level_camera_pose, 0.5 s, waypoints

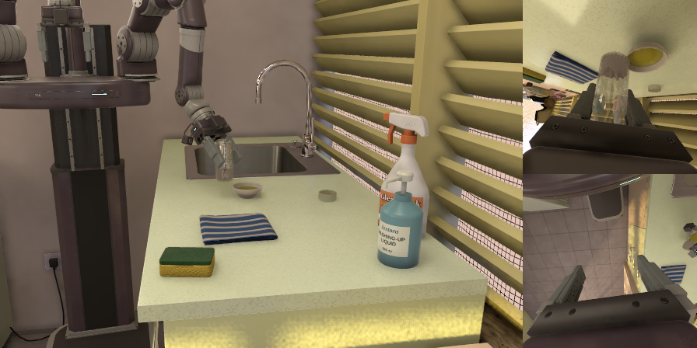R -499 27 1271, 0 100 0, 96 0 27, 94. L -87 289 1247, 51 71 -49, 69 -1 72, 50. Camera 1315, 0 26 97, 100 0 0
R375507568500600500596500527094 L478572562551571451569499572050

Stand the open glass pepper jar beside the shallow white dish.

L460580551539571442583500556041
